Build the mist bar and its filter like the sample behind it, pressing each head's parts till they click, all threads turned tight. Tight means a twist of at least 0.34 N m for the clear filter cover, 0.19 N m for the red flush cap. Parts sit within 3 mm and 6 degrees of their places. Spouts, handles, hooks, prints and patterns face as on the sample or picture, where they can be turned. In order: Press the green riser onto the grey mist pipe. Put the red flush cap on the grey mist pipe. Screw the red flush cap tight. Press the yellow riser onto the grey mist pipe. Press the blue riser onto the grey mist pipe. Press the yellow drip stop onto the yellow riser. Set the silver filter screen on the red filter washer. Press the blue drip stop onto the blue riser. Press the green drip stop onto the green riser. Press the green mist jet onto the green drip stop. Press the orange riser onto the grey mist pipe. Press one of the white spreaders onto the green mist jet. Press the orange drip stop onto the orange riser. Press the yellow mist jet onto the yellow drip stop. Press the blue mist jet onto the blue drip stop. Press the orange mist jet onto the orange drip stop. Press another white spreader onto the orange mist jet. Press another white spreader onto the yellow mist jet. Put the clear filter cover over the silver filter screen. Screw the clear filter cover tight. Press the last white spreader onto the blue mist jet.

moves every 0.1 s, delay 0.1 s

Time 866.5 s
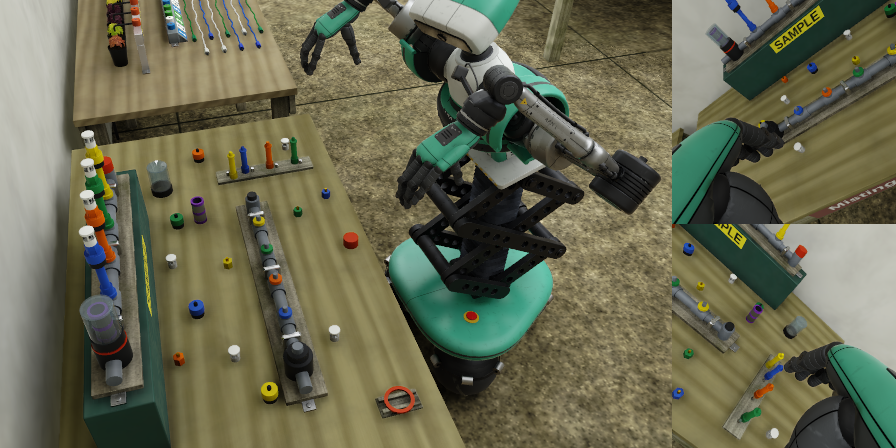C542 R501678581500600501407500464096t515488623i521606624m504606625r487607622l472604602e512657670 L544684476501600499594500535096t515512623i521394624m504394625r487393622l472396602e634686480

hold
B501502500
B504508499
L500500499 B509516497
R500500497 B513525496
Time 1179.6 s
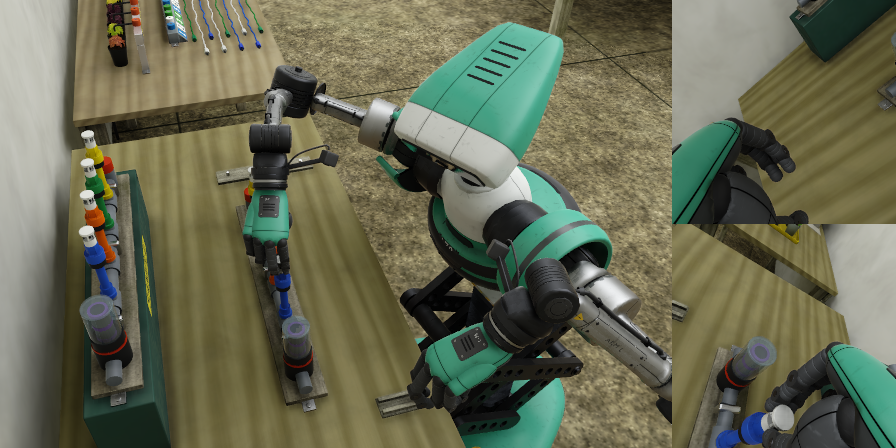C542 R476706450500600497496497400012t515527625i525554627m506555626r490540566l478539560e478680556 L537691373501600500598499521035t515478624i524428625m506428625r490460566l478461559e625695367

Rt502520494i497490495m499493495r500500497l501500497
Rt503529490i496487494m499490493
R500498502i497488494m499491495r500500497
R500495502i497488494r500500497l500500498
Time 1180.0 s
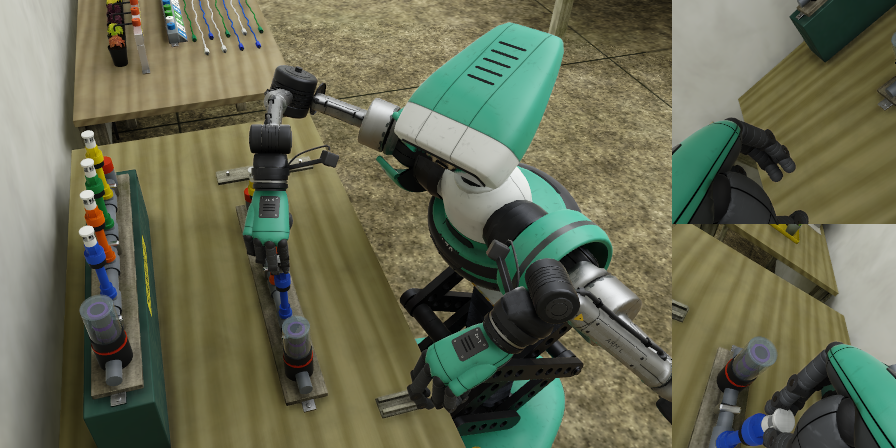C542 R476706450500600498496498400009t514528624i523552626m506553625r490540563l479539557e478680556 L537691373501600500598499521035t515478624i524428625m506428625r490460566l478461559e625695367

Ri497487494l501500498
Ri496488494r500500497l501501498
Rr500500497l500501498
hold
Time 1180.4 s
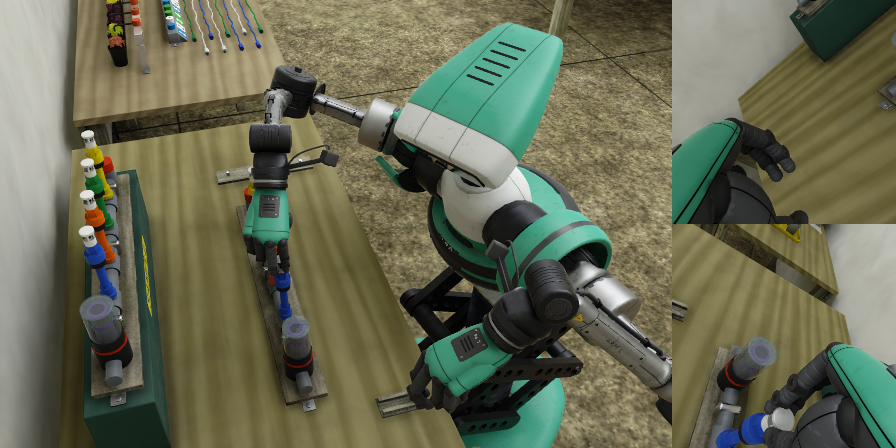C542 R476705450500600498495498400008t515530624i524553626m506554625r490540560l479540555e478680556 L536691373501600500598499521035t515478624i524428625m506428625r490460566l478461559e625695367

Rt502518494i497489495m499491495l500500499
R500498500t501505499i499496499m500496499r500500501l501500500
R500500500t500498500i500499500m500500499l501500501
Rt500498500i500501500m501501500
Rt500498500m500502500
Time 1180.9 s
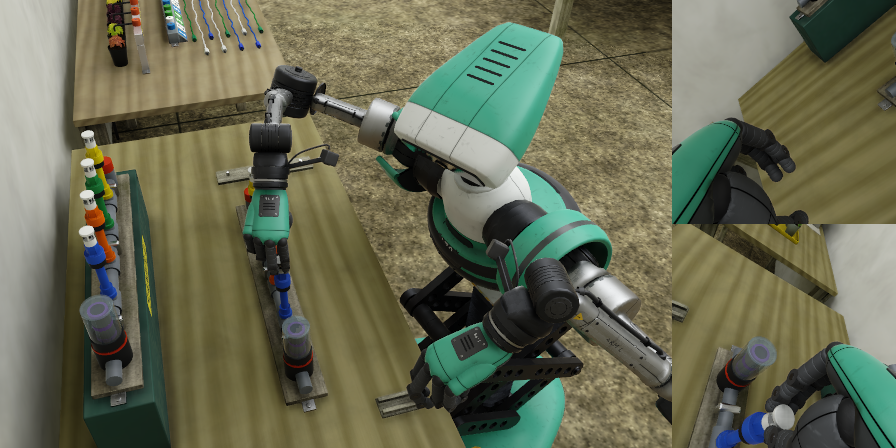C542 R476705450500600497495497400010t515530624i524554627m506555626r491540560l479540554e478680556 L537691373501600500598499521035t515478624i524428625m506428625r490460566l478461559e625695367

R500499500500500500500t500498500i499502500m500502500
R500496500t500495500i499506500m500507500r500500501l500499501
R500490501t500491500i500514498m500513499r500500502l500499502
R500483502t500487500i500522499m500517500l500500503
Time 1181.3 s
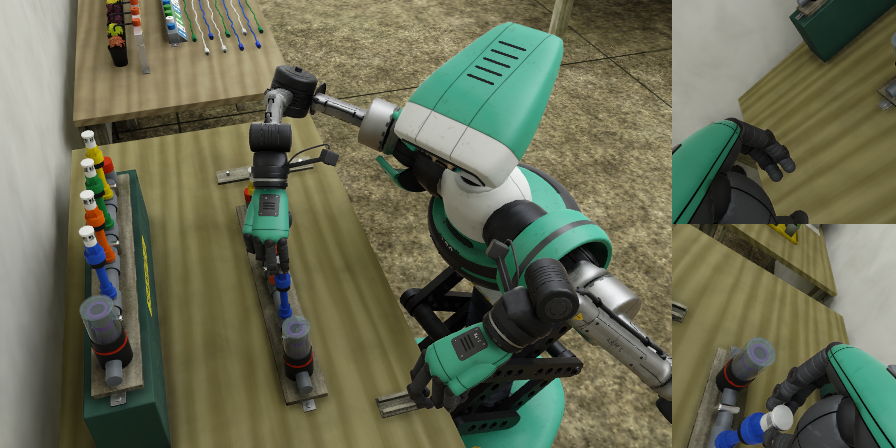C542 R476705450500600497495497400016t514527624i523557627m506558626r491540560l479540555e478680556 L537691373501600500598499521035t515478624i524428625m506428625r490460566l478461559e625695367

R499476507t501484500i500521499m500518500r500500502l500500503
R497472515t501483500i500519500m500518500r500500502
R493474528t500484500i500514500m500516500l500500502
R491479539t500491500r499500502e511500528
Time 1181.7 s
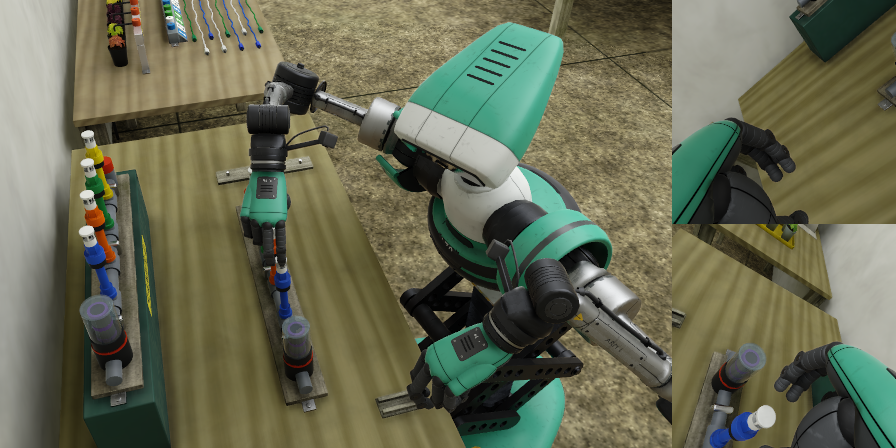C542 R475696453500600497495497400055t515510624i523581625m506579625r491540563l479539558e479678557 L537691373501600500598499521035t515478624i524428625m506428625r490460566l478461559e625695367

R490484545t500497500l500500501
R490487547t500502500r500500502
R489492547
R489495545
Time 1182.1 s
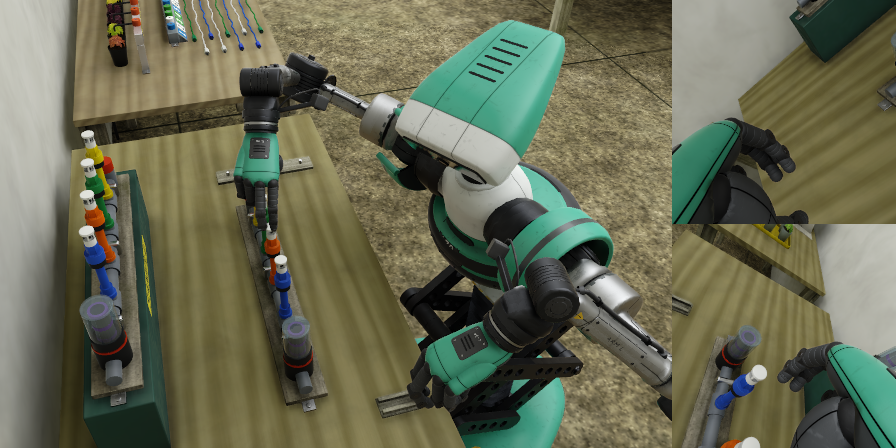C542 R471688473500600497495497400072t515503624i524590626m506590625r490540565l479539559e486681572 L537691373501600500598499521035t515478624i524428625m506428625r490460566l478461559e625694368

R490498539
R492500532
R495501523
R497502516
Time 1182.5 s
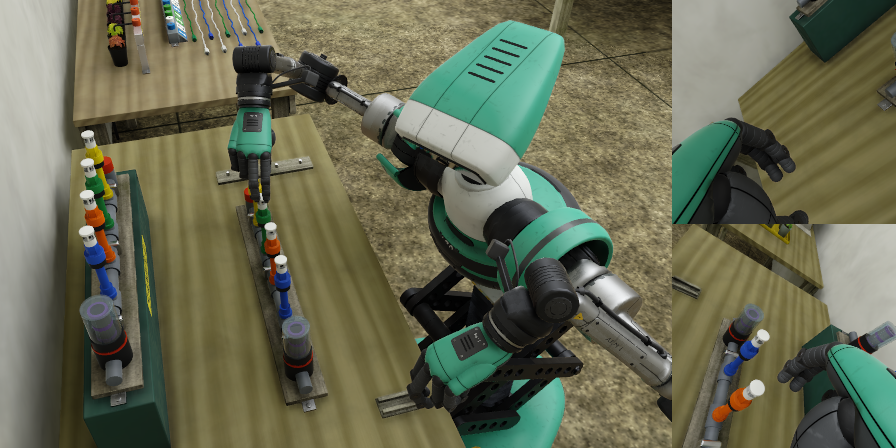C542 R467687487500600497495497400071t515503624i524590626m506590625r491540566l479539559e490684579 L537691373501600500598499521035t515478624i524428625m506428625r490460566l478461559e625694368

R498502508
hold
hold
hold
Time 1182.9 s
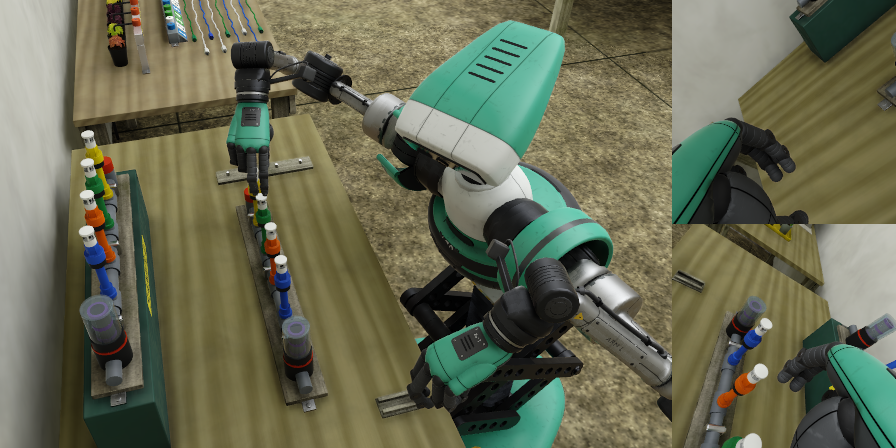C542 R466688491500600497495497400071t515503624i524590626m506590625r491540566l479539559e492685581 L537691373501600500598499521035t515478624i524428625m506428625r490460566l478461559e625694368

hold
hold
hold
hold
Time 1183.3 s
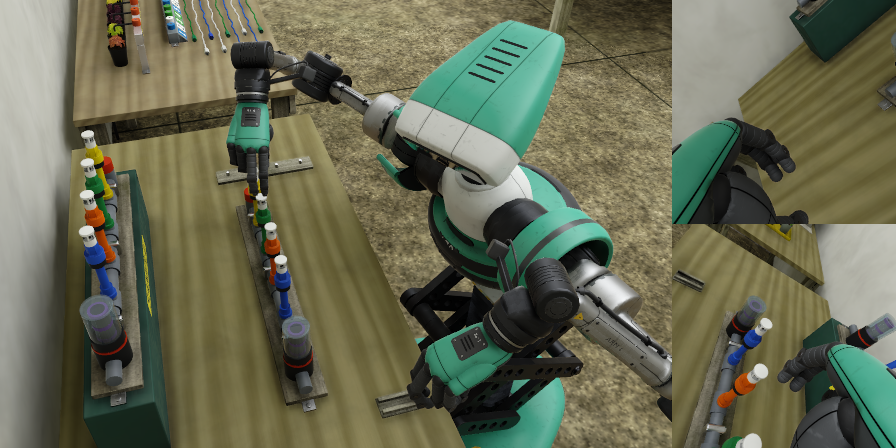C542 R466688491500600497495497400071t515503624i524590626m506590625r491540566l479539559e492685581 L537691373501600500598499521035t515478624i524428625m506428625r490460566l478461559e625694368

hold
hold
hold
hold
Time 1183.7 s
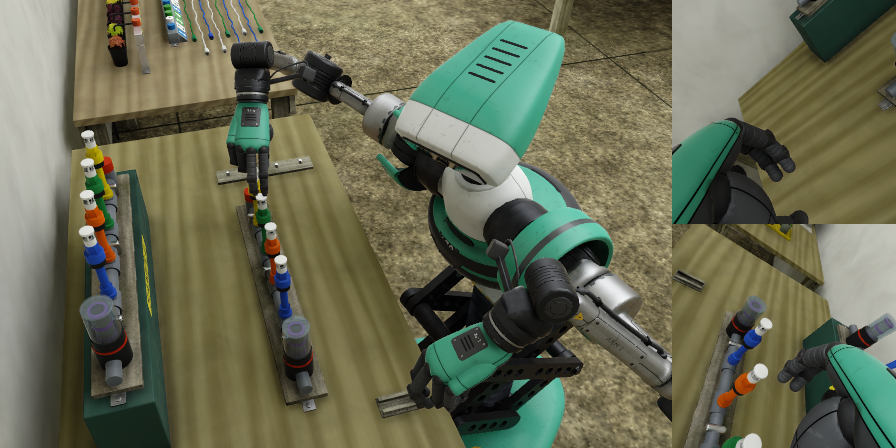C542 R466688491500600497495497400071t515503624i524590626m506590625r491540566l479539559e492685581 L537691373501600500598499521035t515478624i524428625m506428625r490460566l478461559e625694368

done
